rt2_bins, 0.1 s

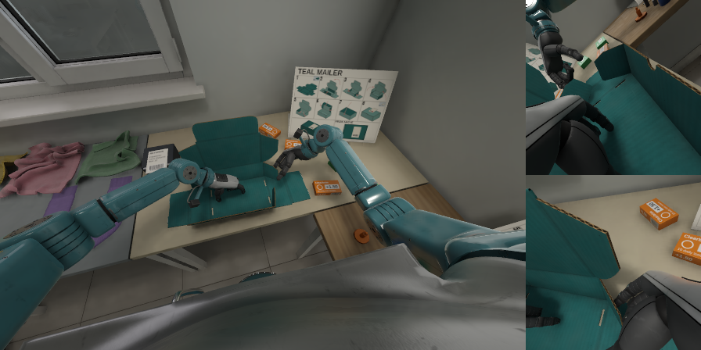R 482 -149 78, -40 71 -58, 82 0 -57, 49, tips 14 3 124, 15 91 125, 6 43 74. L 457 33 16, 0 -1 -100, -14 99 -1, 56, tips 16 2 124, 15 -93 126, 7 -45 63. Base. Head -13 56. Camera 121 -16 617, 55 -12 -82, -22 -98 0

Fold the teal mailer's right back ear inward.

0 125 135 127 135 129 123 126 129 128 128 128 128 128 128 128 128 128 128 128 128 128 128 145 128 128 128 128 128 128 128 128 128 128 128 128 128 128
